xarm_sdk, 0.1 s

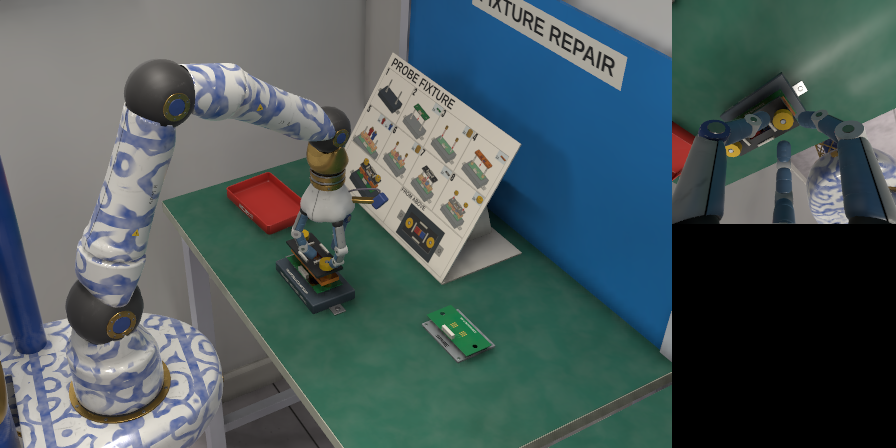R 461 114 111, -1 0 -100, -82 -57 1, 37, tips 0 -27 147, 23 14 147, -23 13 147. Base. Camera -8 -1093 1131, 30 75 -60, 93 -37 0
arm.set_servo_cartesian([460.6, 114.4, 111.5, 179.7, 0.4, -55.2])
arm.set_gripper_position(224)
arm.move_thumb(0.0, -26.9, 146.6)
arm.move_index(23.0, 13.6, 146.6)
arm.move_middle(-22.9, 13.1, 146.6)
base.move(0.0, 0.0, 0.0)

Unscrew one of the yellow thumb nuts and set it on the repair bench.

arm.set_servo_cartesian([460.6, 114.4, 108.9, 179.6, 0.4, -55.2])
arm.set_gripper_position(226)
arm.move_thumb(0.0, -27.2, 146.7)
arm.move_index(23.2, 13.9, 146.7)
arm.move_middle(-23.1, 13.0, 146.7)
base.move(0.1, 0.1, 0.0)
